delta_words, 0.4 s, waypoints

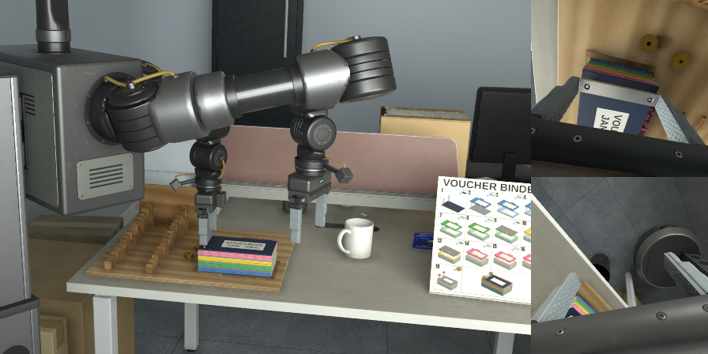R 104 495 1403, 0 100 0, -48 0 -88, 110. L -131 639 1752, 0 100 0, 14 0 99, 99. Base. Camera 1489, 1 27 96, 100 -3 0

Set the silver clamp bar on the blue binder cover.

R right 0 tipaway 0 L down 14 near 1 close 12 B500500500
